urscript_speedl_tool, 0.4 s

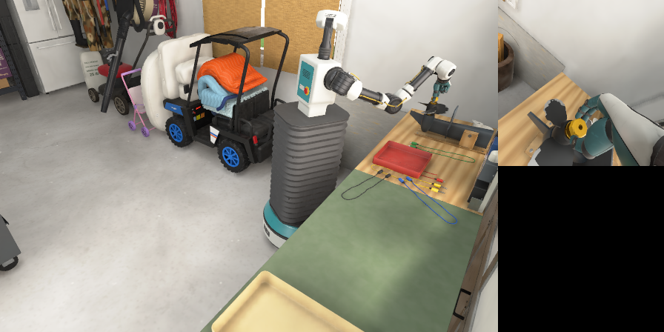R 1071 734 1814, 0 100 -1, 55 0 83, 30, tips 16 24 124, 24 69 125, 6 70 125, -10 42 56, -22 42 51. Base. Camera 1784, 0 55 83, 100 0 0

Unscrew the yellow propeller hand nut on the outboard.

speedl(in_tool([0.001, 0.000, 0.000, 0.00, 0.00, -1.10]), a=5)
rq_move(215)
set_thumb([0.000, 0.003, -0.001])
set_index([-0.001, -0.003, -0.001])
set_middle([-0.002, -0.003, -0.001])
set_ring([0.000, 0.000, 0.000])
set_little([0.000, 0.000, 0.000])
set_base([0.000, 0.000, 0.000])
